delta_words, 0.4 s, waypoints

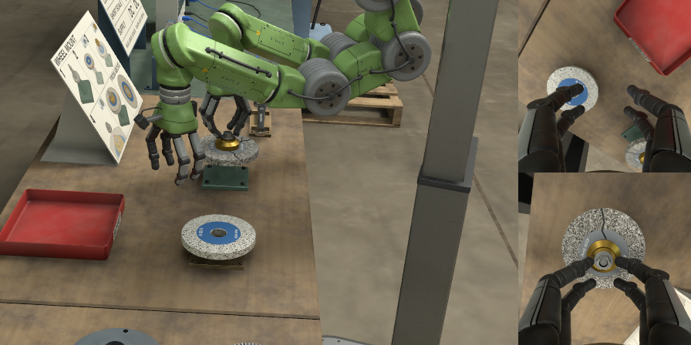R -38 766 1724, 0 100 -1, -92 0 -40, 29, tips 19 -22 147, 18 23 147, -18 21 146, -18 -21 146. L -128 724 1419, 0 100 0, -66 0 75, 62, tips 18 39 147, 18 -39 147, -18 -39 147, -18 39 147. Base. Camera 895, 3 45 89, 100 -6 0

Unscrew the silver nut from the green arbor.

R right 15 near 1 cw 51t500500500i500500500m500500500r500500500 L right 0 tipaway 0 open 1t500499500i500500500m500500500r500500500 B500500500
